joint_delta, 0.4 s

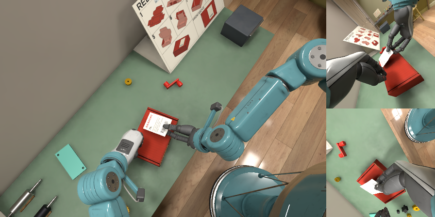R joints 104 -1 -103 88 57 -68 -98, 581 94 101, 91 29 -31, -29 -10 -95, 0, tips 15 40 124, 21 50 125, 4 52 125. L joints 82 42 -60 76 98 -69 -41, 614 203 112, 4 -8 -100, -39 92 -9, 0, tips 14 -42 124, 22 -51 125, 5 -51 125. Torso joints 221. Base. Camera 488 223 770, 21 -24 -95, -75 -66 0

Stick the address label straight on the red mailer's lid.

R484481517471495497478500t502515495i499490496m500494497 L500500500500500500499500t501497500i500502499m500500500 B500500500
